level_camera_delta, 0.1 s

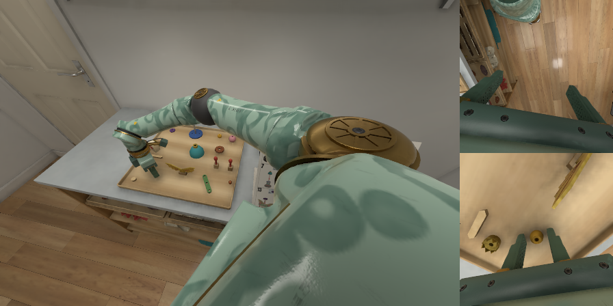R -320 532 375, 1 100 -1, 63 -1 -78, 37. L -384 227 -132, 0 100 0, -57 0 -82, 110. Base. Head -55 48. Camera 553, 0 74 67, 100 0 0

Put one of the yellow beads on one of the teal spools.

R501503500500500500500 L500500500 B500500500
